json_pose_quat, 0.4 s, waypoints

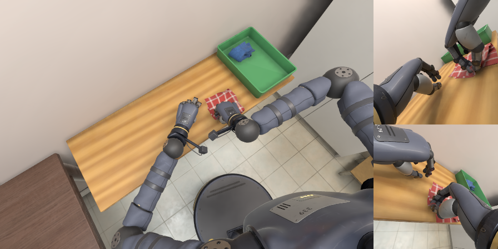R 471 20 19, 12 -1 -99, 99 -3 12, 0, tips 16 42 123, 23 55 125, 6 54 124, -10 43 56, -22 42 51. L 539 99 36, 54 -43 -72, -57 45 -69, 6, tips 15 -36 124, 24 -57 125, 6 -57 125, -10 -40 66, -21 -39 59. Base. Camera 228 238 751, 33 -10 -94, -32 -95 -1
{"right": {"position": [0.471, 0.020, 0.019], "rotation": [0.045, 0.717, 0.694, 0.043], "gripper": 0.000, "thumb": [0.016, 0.042, 0.123], "index": [0.023, 0.055, 0.125], "middle": [0.006, 0.054, 0.124], "ring": [-0.010, 0.043, 0.056], "little": [-0.022, 0.042, 0.051]}, "left": {"position": [0.539, 0.099, 0.036], "rotation": [0.161, -0.403, 0.836, -0.336], "gripper": 0.006, "thumb": [0.015, -0.036, 0.124], "index": [0.024, -0.057, 0.125], "middle": [0.006, -0.057, 0.125], "ring": [-0.010, -0.040, 0.066], "little": [-0.021, -0.039, 0.059]}, "base": [0.000, 0.000, 0.000]}

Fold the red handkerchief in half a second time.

{"right": {"position": [0.466, 0.011, 0.047], "rotation": [0.117, 0.686, 0.708, 0.121], "thumb": [0.019, 0.064, 0.113], "index": [0.021, 0.042, 0.120], "middle": [0.005, 0.042, 0.118], "little": [-0.021, 0.040, 0.052]}, "left": {"position": [0.539, 0.098, 0.036], "rotation": [0.158, -0.404, 0.838, -0.331], "ring": [-0.010, -0.040, 0.065]}, "base": [0.000, 0.000, -0.001]}
